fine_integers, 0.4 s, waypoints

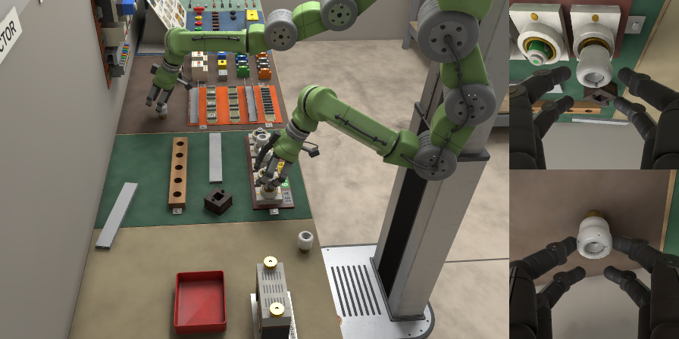R 743 -313 57, 37 -11 -92, 29 96 0, 33, tips 18 -24 147, 18 25 147, -18 18 145, -18 -18 145. L 426 117 92, 48 0 -88, 0 100 0, 48, tips 18 32 147, 18 -32 147, -18 -31 146, -18 31 146. Base. Camera 549 1083 927, -8 -76 -64, -100 8 2
74311,-31298,5720,4087,27156,-788,3287,1817,-2357,14686,1842,2530,14681,-1842,1829,14513,-1842,-1801,14521,42597,11735,9175,69,26454,15,4762,1833,3190,14657,1842,-3172,14665,-1842,-3080,14646,-1842,3087,14645,0,0,0

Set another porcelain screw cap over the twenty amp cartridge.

73523,-30811,9570,3541,27237,-666,1760,1817,-1557,14486,1842,1430,14381,-1842,1529,14413,-1842,-1485,14459,42627,11787,9213,68,26455,12,4769,1833,3175,14657,1842,-3167,14668,-1842,-3180,14646,-1842,3167,14651,10,5,0
